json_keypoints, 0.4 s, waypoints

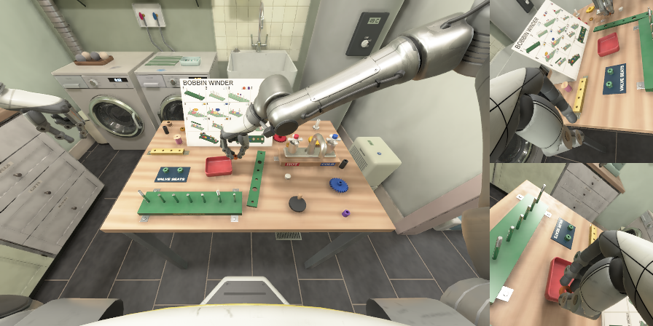R 523 34 121, 1 -1 -100, 17 99 0, 9, tips 16 36 134, 25 61 135, 7 61 135, -11 45 62. L 518 509 202, 0 -1 -100, -58 82 -1, 5, tips 16 -36 134, 17 -66 135, 7 -47 80, -11 -44 71. Base. Head 0 48. Camera 133 3 513, 67 0 -75, 0 -100 0
{"right": {"points": [522.0, 35.0, 240.6, 520.6, 20.1, 120.6, 525.5, 48.5, 120.5], "thumb": [16.2, 36.1, 134.1], "index": [25.5, 61.0, 135.2], "middle": [7.0, 61.2, 135.1], "ring": [-10.8, 45.4, 62.1]}, "left": {"points": [517.7, 510.0, 321.6, 510.9, 519.4, 201.5, 525.0, 499.3, 201.6], "thumb": [16.1, -35.8, 134.4], "index": [16.8, -66.1, 135.4], "middle": [7.1, -46.8, 80.0], "ring": [-10.6, -43.7, 70.8]}, "base": [0.0, 0.0, 0.000], "head": [-0.001, 0.838]}

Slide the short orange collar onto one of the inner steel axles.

{"right": {"points": [472.6, 103.0, 233.0, 472.6, 92.9, 113.0, 473.2, 112.8, 113.0], "thumb": [16.7, 40.0, 133.6], "index": [25.0, 58.4, 134.3], "middle": [6.7, 58.0, 134.4], "ring": [-10.8, 44.4, 66.6]}, "left": {"points": [517.7, 509.9, 321.6, 510.9, 519.3, 201.5, 525.1, 499.1, 201.6], "thumb": [16.2, -35.5, 134.5], "index": [17.3, -66.3, 135.5], "middle": [7.1, -46.8, 80.1], "ring": [-10.6, -43.9, 70.6]}, "base": [-0.1, 0.2, 0.000], "head": [-0.002, 0.838]}
